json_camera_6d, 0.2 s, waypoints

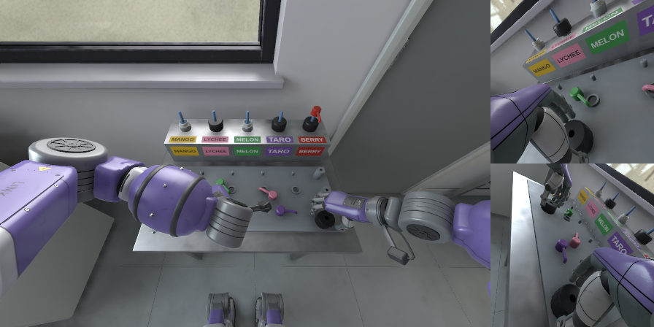R 238 162 504, 0 58 82, -76 -53 37, 58, tips 15 10 124, 21 83 125, 5 83 125, -13 83 121. L -66 135 523, 0 58 82, 50 71 -50, 58, tips 15 -10 124, 21 -83 126, 4 -84 125, -13 -84 122. Base. Head 0 55. Camera 546, 0 -57 -82
{"right": {"position": [0.238, 0.162, 0.504], "rotation": [-0.645, 0.624, -0.441, -0.764, -0.529, 0.370], "gripper": 0.058, "thumb": [0.015, 0.010, 0.124], "index": [0.021, 0.083, 0.125], "middle": [0.005, 0.083, 0.125], "ring": [-0.013, 0.083, 0.121]}, "left": {"position": [-0.066, 0.135, 0.523], "rotation": [0.868, -0.406, 0.287, 0.497, 0.710, -0.499], "gripper": 0.058, "thumb": [0.015, -0.010, 0.124], "index": [0.021, -0.083, 0.126], "middle": [0.004, -0.084, 0.125], "ring": [-0.013, -0.084, 0.122]}, "base": [0.000, 0.000, 0.000], "head": [0.001, 0.961]}

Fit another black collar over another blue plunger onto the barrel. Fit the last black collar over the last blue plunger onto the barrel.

{"right": {"position": [0.238, 0.165, 0.509], "rotation": [-0.646, 0.624, -0.440, -0.764, -0.529, 0.370], "gripper": 0.058, "thumb": [0.014, 0.010, 0.124], "index": [0.022, 0.083, 0.125], "middle": [0.005, 0.084, 0.126], "ring": [-0.013, 0.083, 0.121]}, "left": {"position": [-0.066, 0.139, 0.527], "rotation": [0.868, -0.407, 0.285, 0.497, 0.710, -0.499], "gripper": 0.058, "thumb": [0.015, -0.010, 0.124], "index": [0.021, -0.083, 0.126], "middle": [0.004, -0.084, 0.125], "ring": [-0.013, -0.084, 0.122]}, "base": [0.000, 0.000, 0.000], "head": [-0.001, 0.960]}
